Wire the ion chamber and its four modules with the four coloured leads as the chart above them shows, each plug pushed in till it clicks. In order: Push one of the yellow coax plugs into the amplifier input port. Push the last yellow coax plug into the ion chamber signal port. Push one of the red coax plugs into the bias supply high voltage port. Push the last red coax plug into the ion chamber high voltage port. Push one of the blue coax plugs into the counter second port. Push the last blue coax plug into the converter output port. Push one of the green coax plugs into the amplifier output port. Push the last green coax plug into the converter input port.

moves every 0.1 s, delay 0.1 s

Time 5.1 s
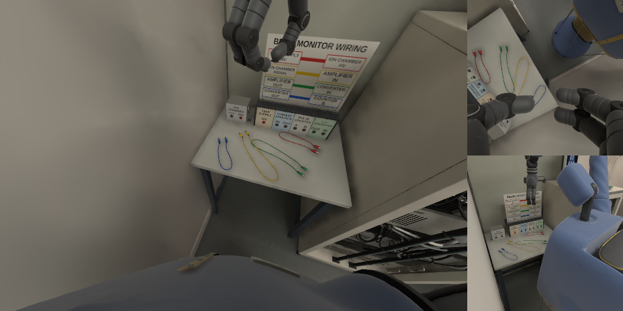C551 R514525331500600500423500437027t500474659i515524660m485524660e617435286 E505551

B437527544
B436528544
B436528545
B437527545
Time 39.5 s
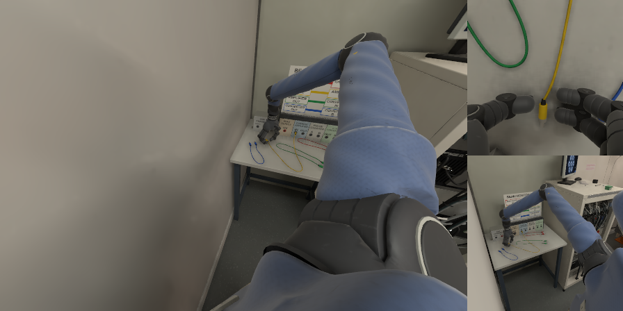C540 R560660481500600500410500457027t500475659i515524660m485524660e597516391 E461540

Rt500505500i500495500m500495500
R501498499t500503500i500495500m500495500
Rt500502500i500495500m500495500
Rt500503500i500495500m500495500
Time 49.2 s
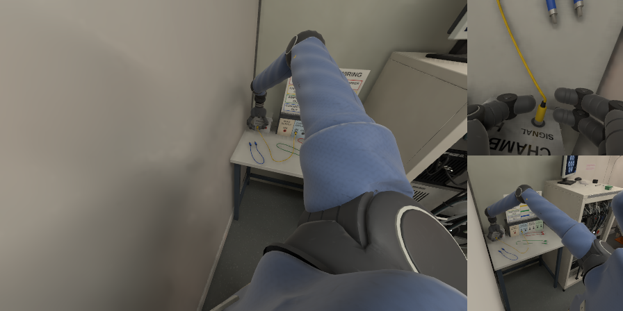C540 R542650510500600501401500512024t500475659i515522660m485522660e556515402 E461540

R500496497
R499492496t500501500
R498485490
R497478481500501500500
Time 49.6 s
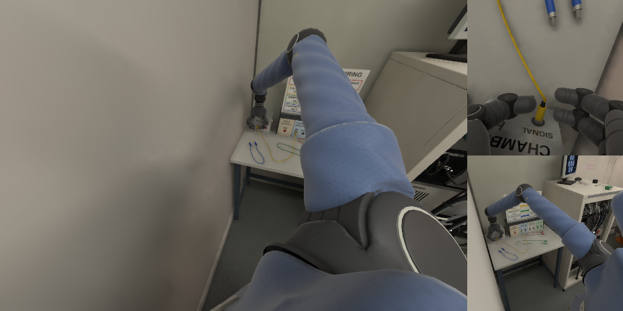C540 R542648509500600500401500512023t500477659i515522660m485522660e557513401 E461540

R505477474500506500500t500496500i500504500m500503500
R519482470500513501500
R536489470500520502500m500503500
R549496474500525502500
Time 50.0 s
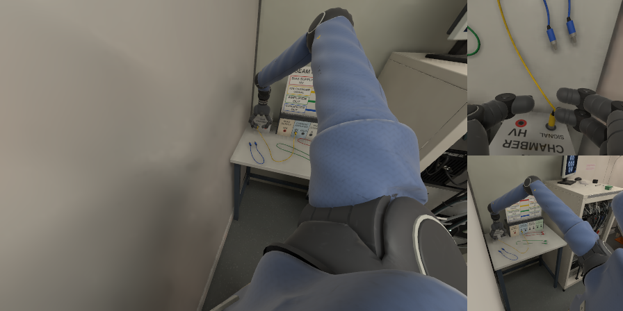C540 R547640498499600502404498526029t500473659i515525660m485525660e569502396 E461540

R555500476500528502500
R556501476500529503500
R554499477501528502500e554513480
R550498478501525501500
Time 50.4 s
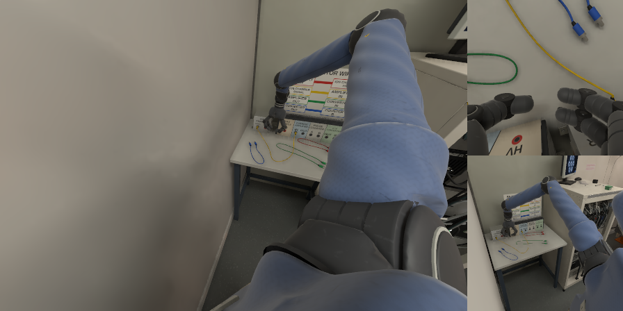C540 R571641488495600504424494564030t500473659i515526660m485526660e597504386 E461540

R544498480501523501500
R540500482501521501500
R537500485501519500500e528514485
R536500485501518500500e519503487
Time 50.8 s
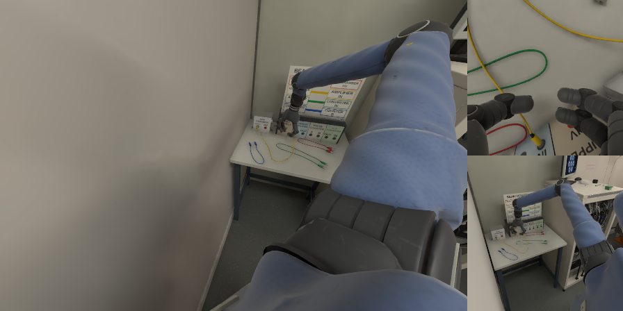C540 R590642480495600508450490586030t500473659i515526660m485526660e619510375 E461540

R536499483501518500500e512492487
R537498483501519500500e508486487
R538499482501520500500e505484488
R542500481502522500500e501480489
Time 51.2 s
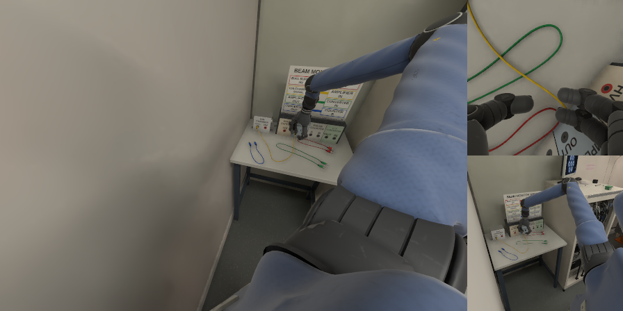C540 R609642473498599511482488598030t500473659i515526660m485526660e629504365 E461540

R547500479502524500500e500480489
R536498484501518500500e503490492
R515498492501507500500
hold
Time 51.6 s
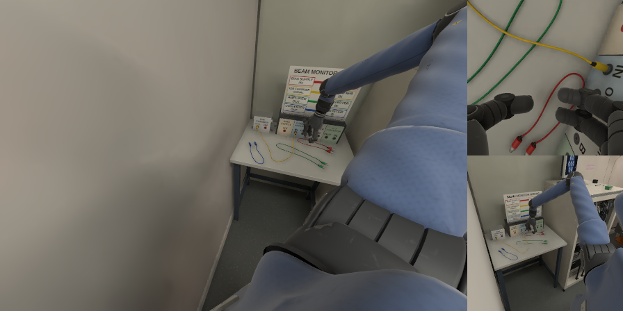C540 R624643467500599514507486599030t500473659i515526660m485526660e629497360 E461540

R498499499500500499500
hold
hold
hold
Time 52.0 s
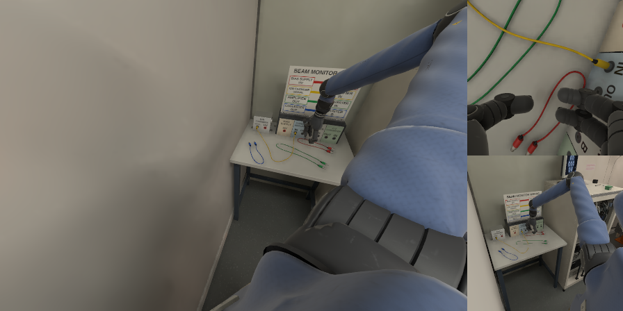C540 R623643467501599514507486599030t500473659i515526660m485526660e630496360 E461540

R505495497500503500500
R513493494501507500500
R527495488502513500500
R540498482502520500500e515505487
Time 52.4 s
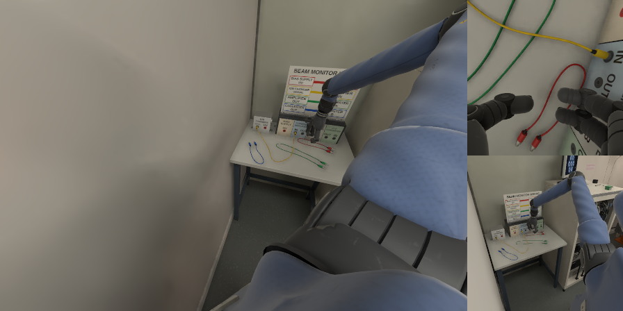C540 R628642465502599515515485598030t500473659i515526660m485526660e631496358 E461540

R547502479502524499500
R548506479502525499500
R538512483501520499500
R526516489501514499500
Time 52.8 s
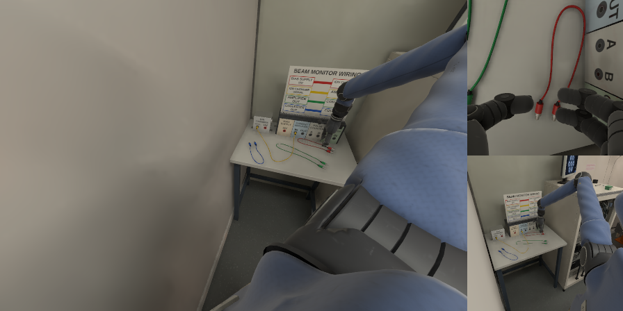C540 R650645457509598516550482585030t500473659i515526660m485526660e640498350 E461540

R512515494501507499500
R503510497500502499500
R500503498
R500499498
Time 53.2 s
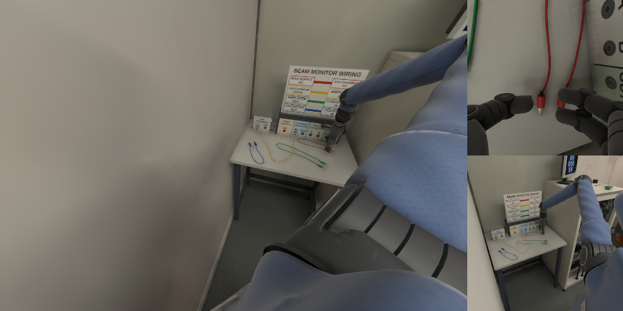C540 R653651455510598515556482581030t500473659i515526660m485526660e641501349 E461540

hold
hold
hold
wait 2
R499498500
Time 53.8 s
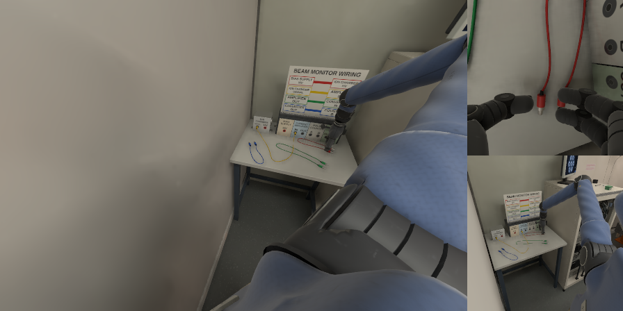C540 R653651455511598515555481581030t500473659i515526660m485526660e641501350 E461540

Re498506506
hold
R500498498
hold
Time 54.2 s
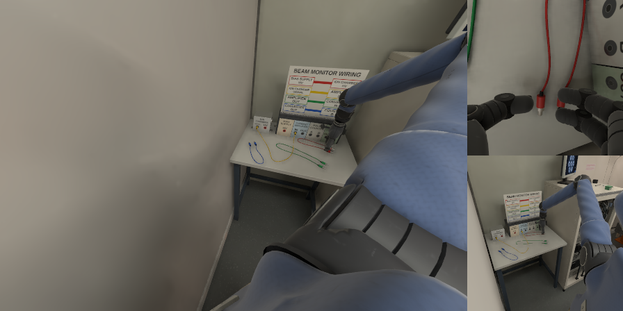C540 R653651455511598515555481581030t500473659i515526660m485526660e641501350 E461540

R500501498t500501500i500499500m500499500
R500508498
R499514498500501500500
R499517498
R499514498
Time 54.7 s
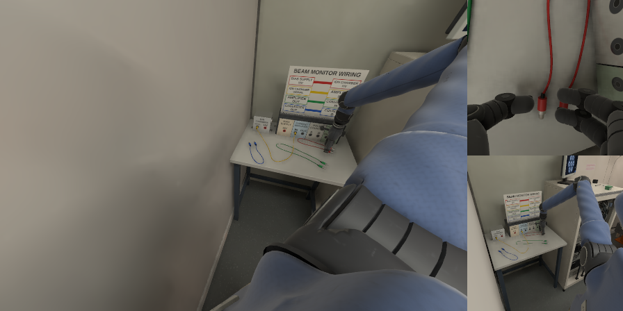C540 R653655455511598515556481581029t500474659i515525660m485525660e641504351 E461540

R499508498501501500500
R500503498t500505500i500495500m500495500
hold
R500499499i500495500m500495500
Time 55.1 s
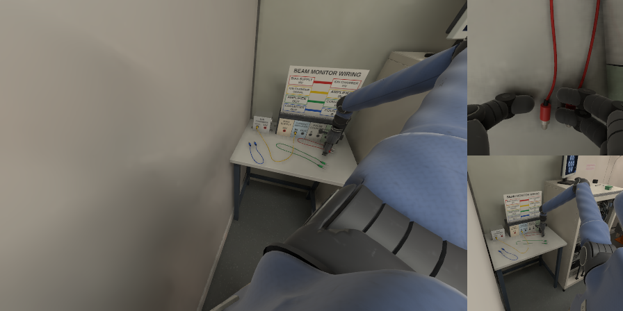C540 R653660455511598515557481580026t500475659i515524660m485524660e642507352 E461540

Rt500503500i500495500m500495500
R500499499i500495500m500495500
R500499499t500503500i500495500m500495500
Rt500504500i500495500m500495500
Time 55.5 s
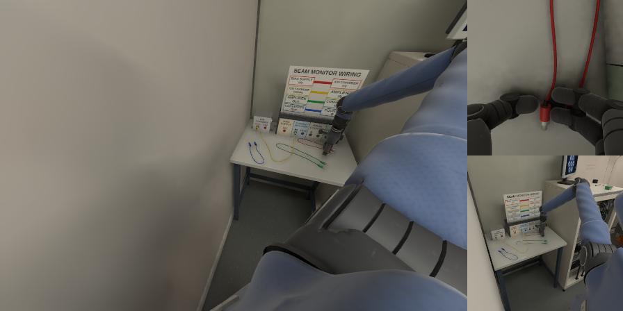C540 R654660455511598515557481580015t500480659i515517660m485517660e642507352 E461540

Rt500504500i500495500m500495500
Rt500501500i500495500m500499500
Rt500499499i500494499
Ri500494499
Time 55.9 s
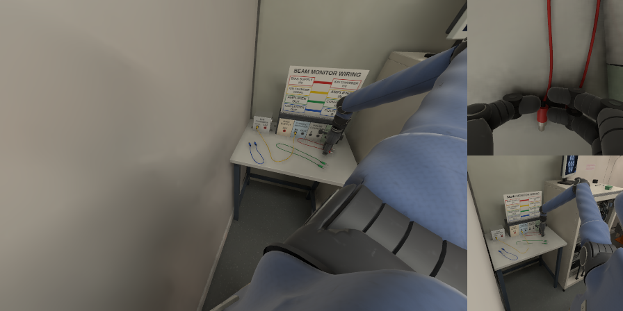C540 R654660455511598515557481580008t500482659i515512661m485513661e642508352 E461540

Ri500494500
Ri500495500
Rt500504498i500498498m500497498
Rt500505499i500498498m500496498
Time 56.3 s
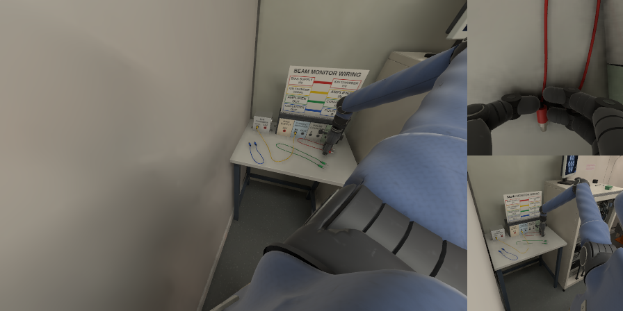C540 R654660455511598515557481580006t500481658i515506661m485514661e642508352 E461540

hold
R499496499
R499492499
R498483499500498500500t500503499m500497499
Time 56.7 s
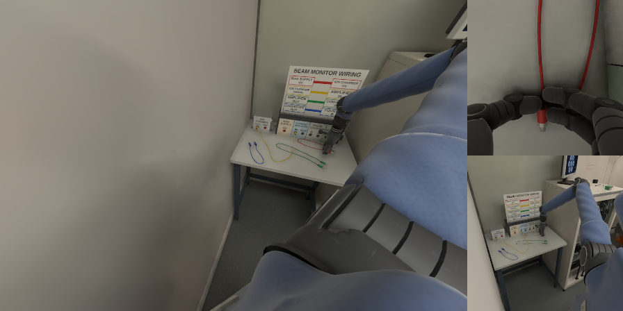C540 R653660455511598515557481580002t500484658i515506660m485512660e642507352 E461540

R494475501499495500500m500497499e494490502
R482470506498486500500t500503499i500497499
R469470511498475500500t500504498m500496498
R460476515497467500500i500496498e481492516
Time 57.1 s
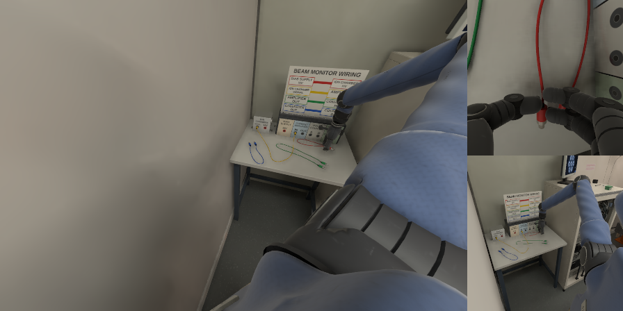C540 R649651457509598515548482586001t500484658i515505660m485512660e639501352 E461540

R454482518496462500500t500505498m500495498e478497522
R454489517496463500500t500506497i500496497e480504524
R459493516497467500500m500494498e481508524
R461496515497468499500t500506496i500495497m500493497e486516522
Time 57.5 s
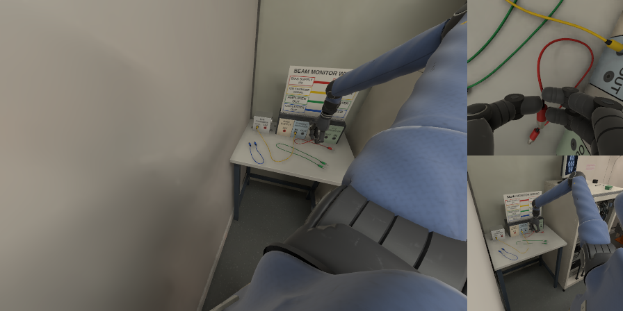C540 R628643465501599512489488599000t500485658i515504660m485512660e629496361 E461540

R459497515497466498500t500507497e490524522
R457497516498465498500t500508496i500495497m500492496e490527524
R458498516498467498500i500495497e486524524
R461498514498469498500t500509495i500495497m500491496e481519524
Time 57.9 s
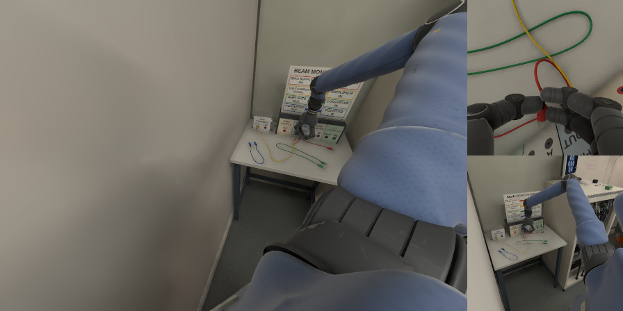C540 R609643473499600507441494581000t500486659i515503659m485512660e624504369 E461540

R463498513499470497500e472508525
R465500514500471497500i500494497m500490495e462497526
R464502516500471498500t500510494m500489495
R473507516500478498500
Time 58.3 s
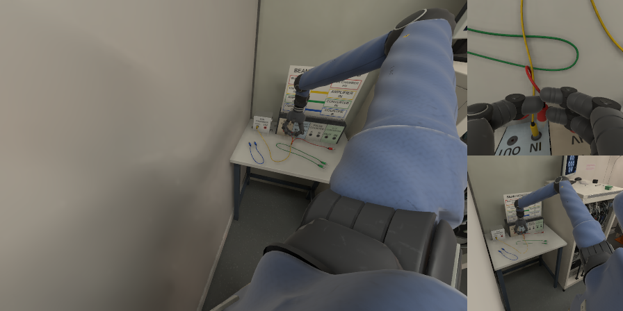C540 R595643479501600505414498550000t500486659i515502659m485512661e613503376 E461540

R488513516500487499500t500511493i500494496m500488494
R498514514501494500500
R502510509t500512493i500493496m500487494
R502503503501500501500
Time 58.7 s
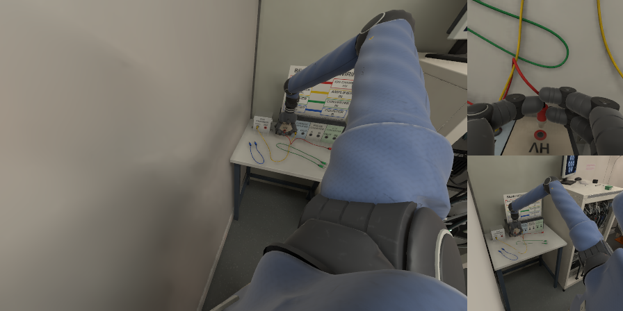C540 R588649487502600505404501528000t500486659i515501659m485512661e601505385 E461540

R501499499t500513492i500493496m500486493
hold
Rt500515491i500492495m500485492
R500498499
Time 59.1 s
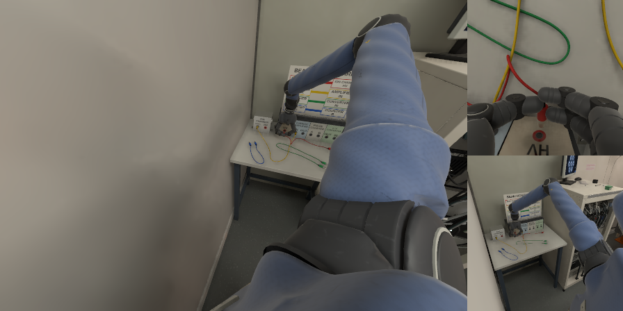C540 R588650488501600505404500528000t500486659i515500659m485512662e601506385 E461540

hold
Rt500516489i500491494m500483490
R501498498
hold
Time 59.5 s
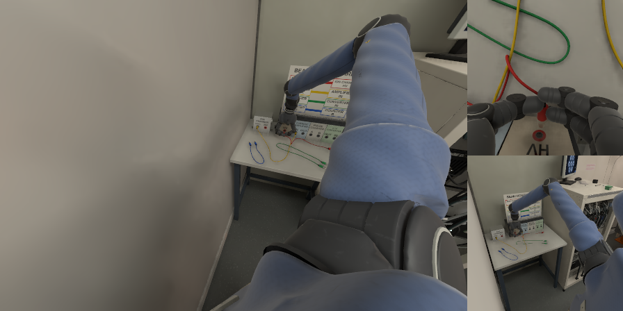C540 R588650488501600505404500528000t500487659i515500659m485512662e601506385 E461540

R500497498t500517488i500490493
Rm500482489
hold
Rt500518487m500481489
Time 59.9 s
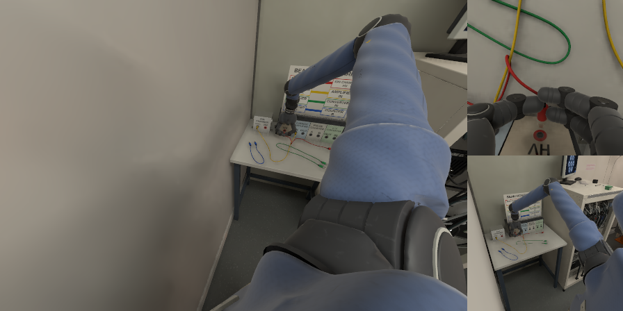C540 R588650488501600505404500528000t500487659i515499659m485512662e601506385 E461540

hold
Rt500519486i500489492m500480488
hold
R501498500502500499500
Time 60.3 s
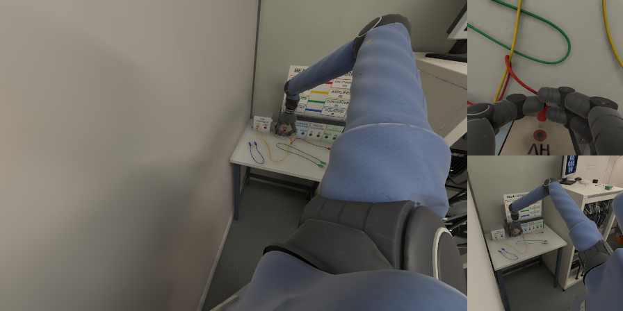C540 R588650488501600505404500528000t500487659i515499659m485512662e601506385 E461540

R501499503504500498500
R502499504506499498500
R502499504506499498500
R502498502504500499500
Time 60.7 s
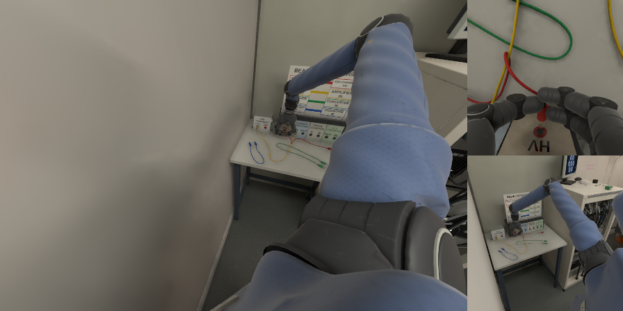C540 R589650490503599511404500528000t500487659i515499658m485512662e603506384 E461540

R500498502502500499500
R500498502
R501497502
R502498502
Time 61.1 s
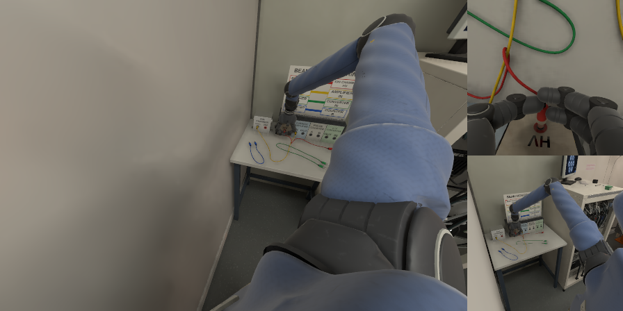C540 R590650492505599514404501527000t500487659i515499658m485512662e603506384 E461540

R502498503
R502498504
R502498506
R503498507
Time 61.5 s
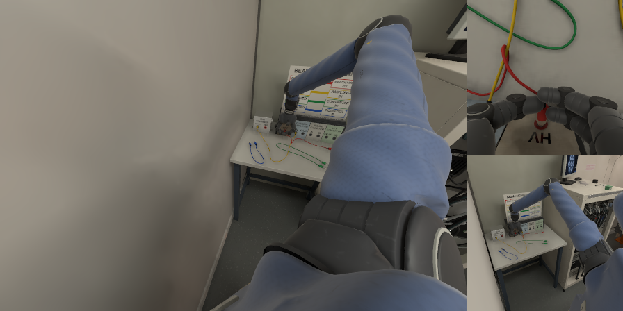C540 R590651493505599514404501527000t500487659i515499658m485512662e602507385 E461540

R503497508
R503498506
hold
R501497502
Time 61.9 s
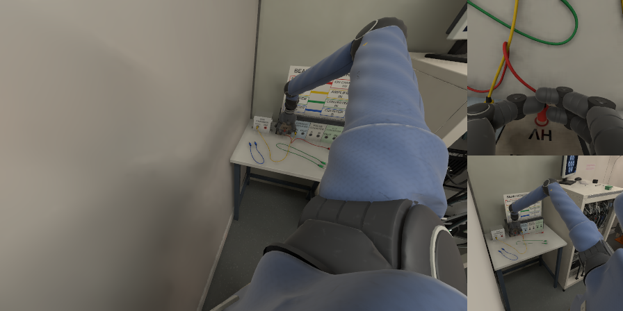C540 R591651495505599514404501527000t500488659i515497657m485512662e601508387 E461540

R500497499
hold
R500497498
hold
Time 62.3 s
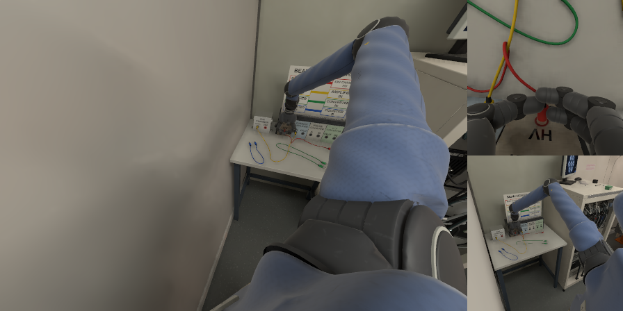C540 R591651495505599514404501527000t500488659i515497657m485512662e601507386 E461540

hold
Rt500518487i500492494
Rt500510491i500502497m500489492
R500498499t500497498i500517502m500503497
Rt500488501i500524503m500510498
Rt500486502i500523503m500511499
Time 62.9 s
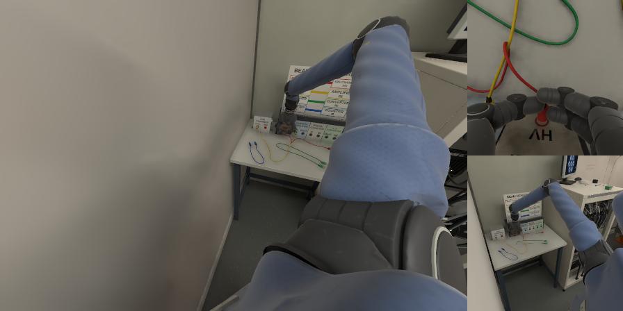C540 R591651495505599514404501527001t500486658i515505657m485514660e601507385 E461540

Rt500487503i500515502
Rt500496499i500506500m500503500
Rt500501498i500501500
Rt500502499
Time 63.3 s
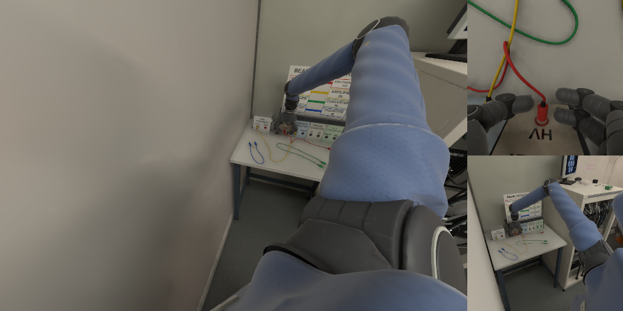C540 R591651495505599514404501527026t500475658i515523660m485523660e601507385 E461540

hold
R500496498
R499493497
R498488494499500501500
R497481487496500502500
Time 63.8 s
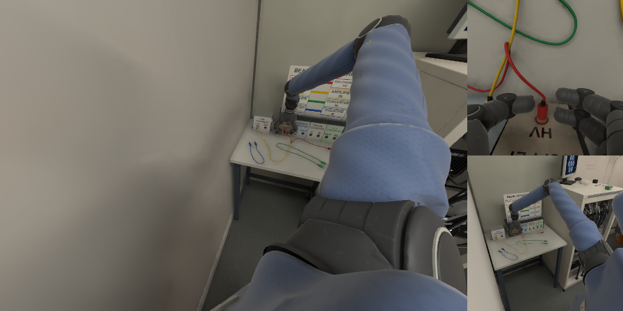C540 R590649494505599514404501527026t500475659i515523660m485523660e601507385 E461540

R499478481493502502500t500498500i500503501m500502501
R506480476492507504500
R518486474492514505500i500502500m500502500
R534493476495521505500e527511489
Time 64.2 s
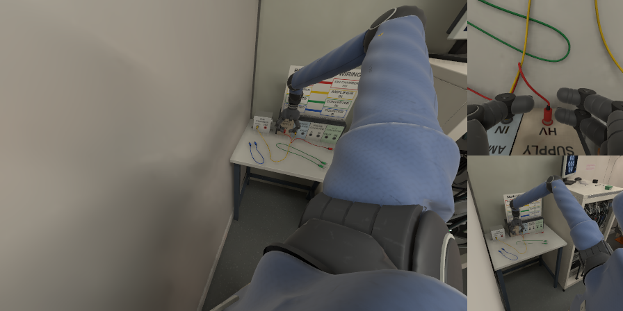C540 R592641486500600505406499535029t500473659i515525660m485525660e605502382 E461540

R544498480499526504500e530507484
R547500481501527503500e524500483
R546500480501527503500e519495483
R547499480502528502500e516492484
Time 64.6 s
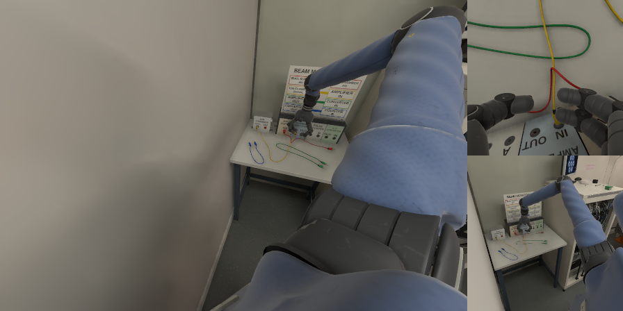C540 R613642476495600505430493571030t500473659i515525660m485525660e620501370 E461540

R550500480503530502500e514490484
R541501483503525502500e509494489
R521500490501512501500
hold
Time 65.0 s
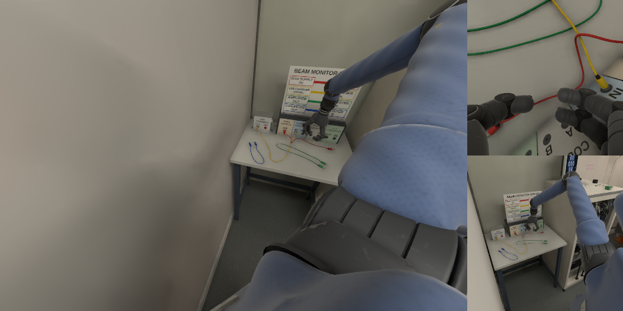C540 R629642471495599510458489590030t500473659i515525660m485525660e625496364 E461540

R499499499500500499500
hold
hold
hold
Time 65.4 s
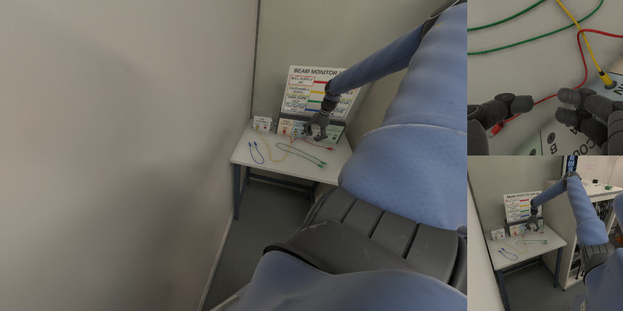C540 R630642470495599510459489590030t500473659i515525660m485525660e625496363 E461540

hold
R499497499
R498497499
hold
hold
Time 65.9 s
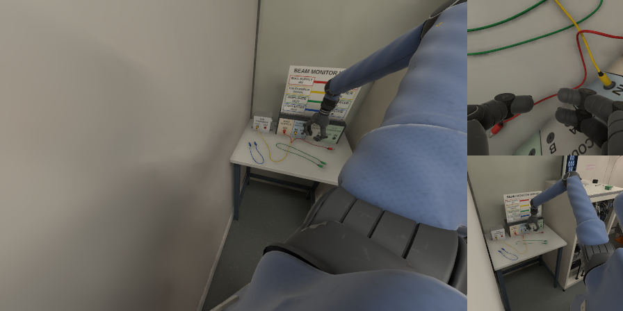C540 R629642470495599510458489590030t500473659i515525660m485525660e625496363 E461540

hold
R506496496501503500500
R513495494501508500500e507505497
R526496489502516501500e508501493
R539499484503523501500e515503487
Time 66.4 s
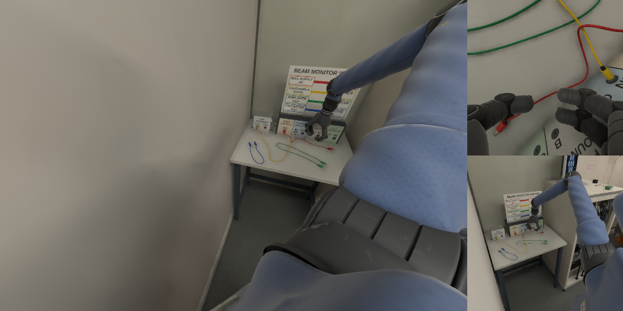C540 R632642469496599511464488593030t500473659i515525660m485525660e627495362 E461540

R547503481504527500500e524511482
R547507481504528500500
R536513485503522500500e524523488
R522516491502514500500
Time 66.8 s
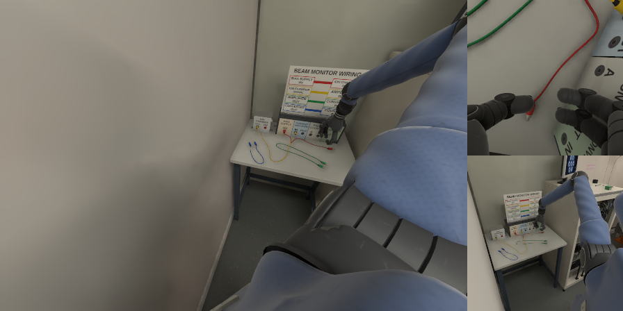C540 R652643463500598517502483598030t500473659i515525660m485525660e636496353 E461540

R510515495501507499500
R502511497
R500503498
hold
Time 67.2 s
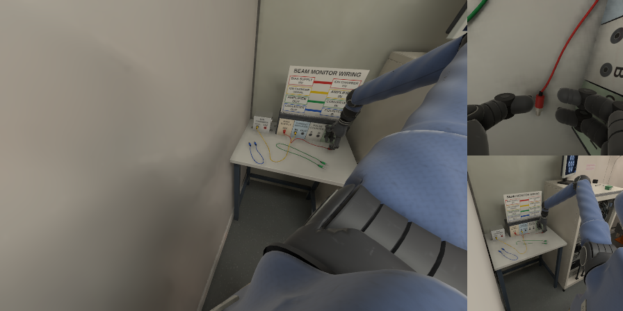C540 R658651460503598519515481597030t500473659i515525660m485525660e640502351 E461540

hold
hold
hold
hold
R499499499
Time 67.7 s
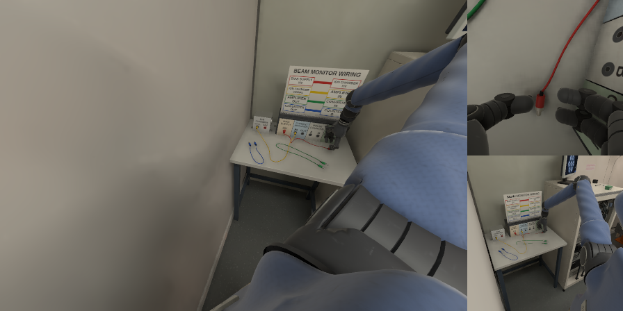C540 R658651460503598519515481597030t500473659i515525660m485525660e640502351 E461540

hold
hold
hold
R500505499500502500500
R500511499500504500500
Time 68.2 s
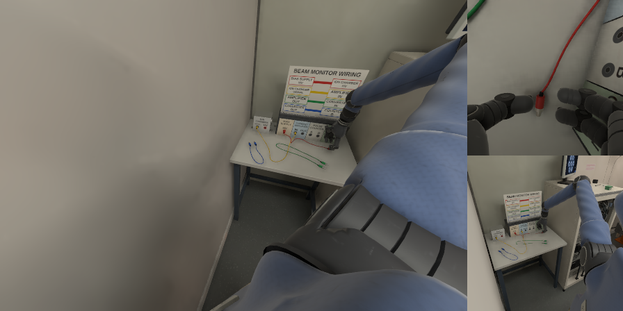C540 R658651460503598519515481597030t500473659i515525660m485525660e640502351 E461540

R500516499500505500500
R500515500500505500500
R500510500
R499505499t500505500i500496500m500496500
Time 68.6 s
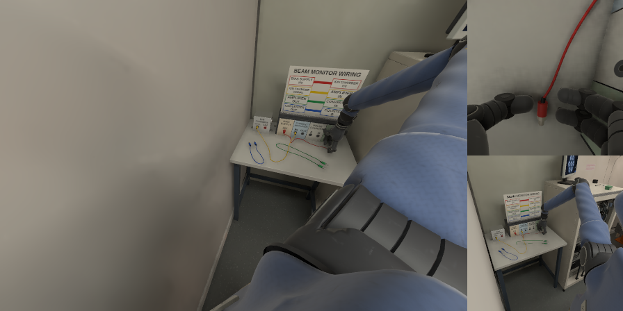C540 R658658461504598518522482596030t500473659i515525660m485525660e642508353 E461540

R499501497t500506500i500495500m500495500
R499499496i500495500m500495500
Rt500503500i500495500m500495500
R500499498t500502500i500495500m500495500
